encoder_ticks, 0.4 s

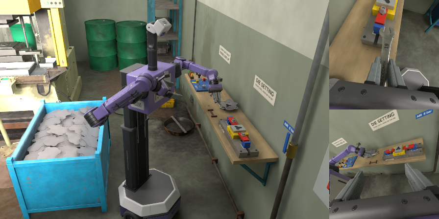R joints 137 102 84 129 118 83 -31, 356 -240 415, 36 82 -44, 80 -51 -31, 94. L joints 104 117 70 136 88 59 -51, 395 326 131, 49 -51 -71, -72 -69 0, 19. Torso joints 789. Base. Camera 1019 -1416 1018, -46 75 -47, 85 53 1
3604,3213,3008,3516,3389,2988,1696,94,3230,3379,2844,3591,3053,2715,1469,19,789,0,0,2048

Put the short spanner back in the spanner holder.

3604,3214,3008,3516,3388,2988,1696,94,3203,3458,2740,3549,3115,2696,1224,0,789,0,0,2048
